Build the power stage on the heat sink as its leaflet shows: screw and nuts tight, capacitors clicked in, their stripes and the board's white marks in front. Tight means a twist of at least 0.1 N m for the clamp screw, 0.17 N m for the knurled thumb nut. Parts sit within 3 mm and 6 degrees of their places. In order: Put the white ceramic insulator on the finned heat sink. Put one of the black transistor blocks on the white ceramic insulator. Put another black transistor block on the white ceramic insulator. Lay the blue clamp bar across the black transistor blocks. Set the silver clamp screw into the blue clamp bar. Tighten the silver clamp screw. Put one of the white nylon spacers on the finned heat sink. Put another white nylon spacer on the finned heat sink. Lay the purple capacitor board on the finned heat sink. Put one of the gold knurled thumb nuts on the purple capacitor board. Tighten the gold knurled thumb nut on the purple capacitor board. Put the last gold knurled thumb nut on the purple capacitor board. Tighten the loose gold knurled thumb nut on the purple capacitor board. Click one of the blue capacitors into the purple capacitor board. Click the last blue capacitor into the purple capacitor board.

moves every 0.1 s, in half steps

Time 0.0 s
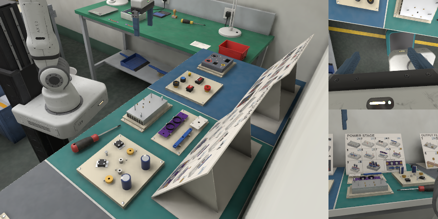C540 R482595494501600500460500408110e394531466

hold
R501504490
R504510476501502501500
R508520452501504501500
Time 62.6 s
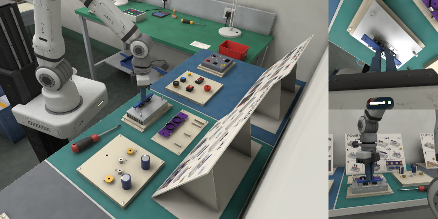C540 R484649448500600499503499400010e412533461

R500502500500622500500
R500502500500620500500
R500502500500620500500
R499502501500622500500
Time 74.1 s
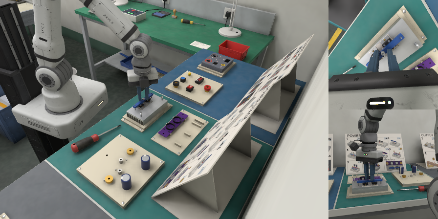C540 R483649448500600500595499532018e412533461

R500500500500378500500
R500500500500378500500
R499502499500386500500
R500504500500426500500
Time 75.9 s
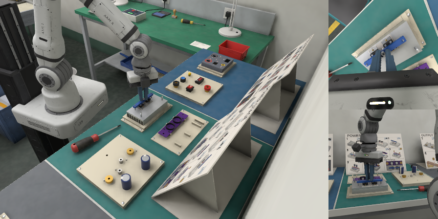C540 R484650448501600500597499526009e412533461

R500504500501614501500
R500504500500614500500
R500504500499612501500
R500504500500612500500
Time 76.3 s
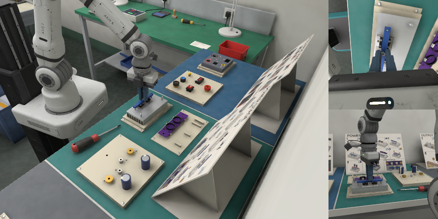C540 R483650448500600500592500460009e412533461

R500504500500614500500
R500504500500614500500
R500504500501614501500
R500504500500614500500
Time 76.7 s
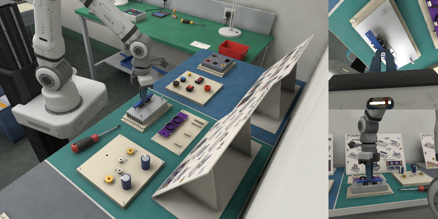C540 R483650448500600500529500404010e412533461

R500504500499614501500
R500502500500612500500
R500502500501612501500
R500504500500614500500
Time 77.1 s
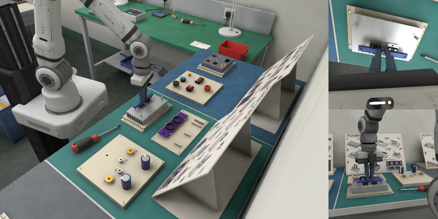C540 R483650448500600500455500411010e412533461

R500502500499614501500
R500502500499612501500
R500502500500612500500
R500502500500612500500
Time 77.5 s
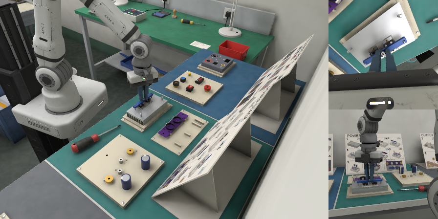C540 R483650448500600500405500467010e412533461

R500502500500612500500
R500502500500608500500
R500500497500600500500
R499498499499590501500
